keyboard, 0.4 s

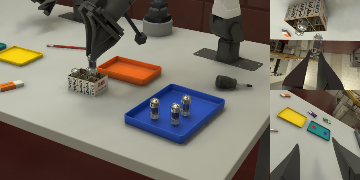R -339 389 1447, -44 35 -83, -79 -58 18, 75. L -98 403 997, -65 66 -37, 49 0 -87, 21. Camera 506, 0 45 90, 100 0 0

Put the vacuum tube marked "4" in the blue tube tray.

L> d76 r32 s27 q11 x2
